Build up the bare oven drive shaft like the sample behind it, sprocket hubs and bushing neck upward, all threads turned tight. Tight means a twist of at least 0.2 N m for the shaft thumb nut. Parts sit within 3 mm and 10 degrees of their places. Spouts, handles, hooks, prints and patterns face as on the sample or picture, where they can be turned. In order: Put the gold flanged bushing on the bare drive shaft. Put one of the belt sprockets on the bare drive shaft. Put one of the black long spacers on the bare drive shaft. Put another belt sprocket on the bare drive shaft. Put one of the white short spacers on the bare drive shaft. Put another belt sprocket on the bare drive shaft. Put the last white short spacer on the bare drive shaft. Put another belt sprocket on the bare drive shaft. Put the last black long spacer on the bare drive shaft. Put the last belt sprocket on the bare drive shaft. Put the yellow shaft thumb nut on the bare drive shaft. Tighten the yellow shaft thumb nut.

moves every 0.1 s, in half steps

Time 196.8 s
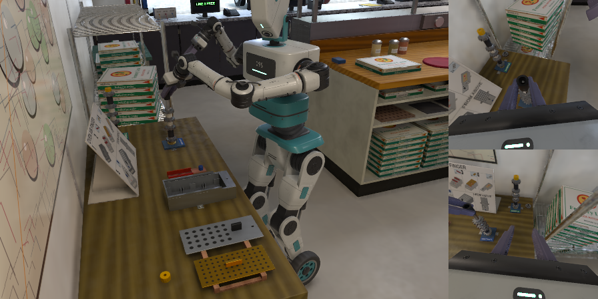C528 R435624719431571483476500597050e508630776 L424645661451571551572500569027e511617578

L500542500
L501546498
L500540500
L500530500
hold
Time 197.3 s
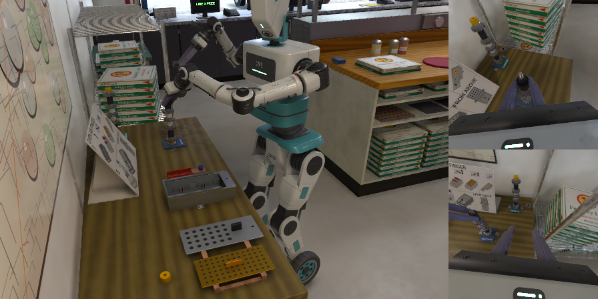C528 R435624719431571483476500597050e508630776 L424655661451571551572500569027e512623578

L501504498
hold
hold
L500502500500500500523
hold
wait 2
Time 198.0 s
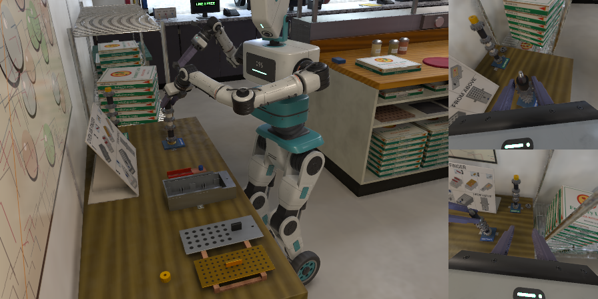C528 R435624719431571483476500597050e508630776 L424656661451571551572500569050e512623578

hold
hold
R493500496 L505498496
R482500488503498499500 L511496488
R462502474503492499500 L523494474
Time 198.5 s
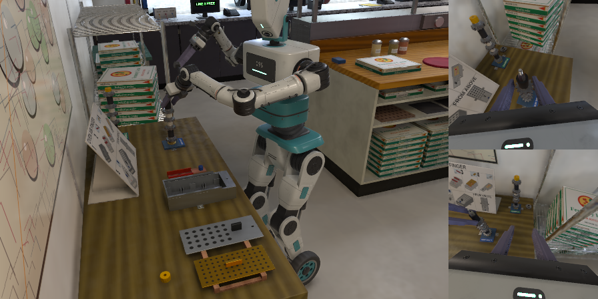C528 R432624717432571483475499597050e506628776 L425655659451571551572500569050e513623576

R438500459500486500500 L539490458
R422500446500484500500 L550486450
R414498440499482502500e440462490 L552486446
R413500441499482502500e435464481 L545490454
R417498443499482502500 L531492469
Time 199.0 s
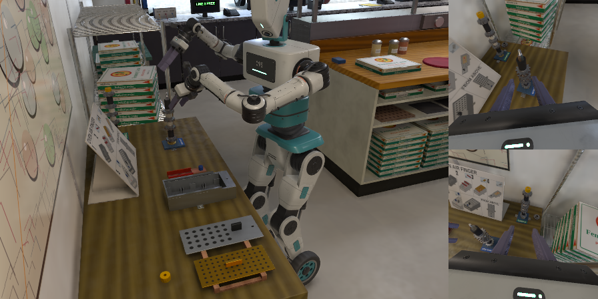C528 R410624703436571472460500592050e491618774 L437652646451570551572501569050e520625560

R432498454499486502500 L518496485
R454500468499490502500
R473500483
R489498494499498502500
hold
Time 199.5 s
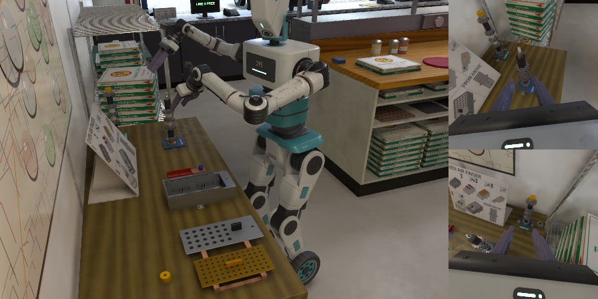C528 R401624697438571468454500589050e484612771 L439652645451571551572500569050e522625558

hold
hold
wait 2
B500500506
B500500517
B500500530
